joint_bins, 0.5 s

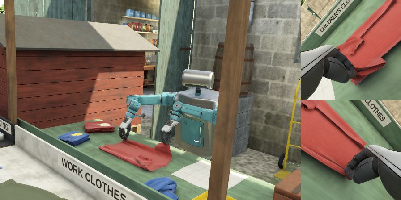R joints 92 54 -76 112 61 -79 55, 560 -236 42, -14 -1 -99, 99 5 -14, 0, tips 14 47 121, 22 51 124, 4 54 124. L joints 113 29 -91 120 65 -91 94, 500 75 95, -9 0 -100, -99 -6 9, 0, tips 16 -45 122, 18 -57 126, 4 -54 124. Torso joints 168. Base. Camera 1819 1254 718, -69 -70 -20, -72 69 6

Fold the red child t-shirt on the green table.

134 113 130 98 145 120 110 0 128 128 128 128 128 128 128 128 128 132 121 131 73 142 144 83 0 128 128 128 128 128 128 128 128 128 128 128 128 128
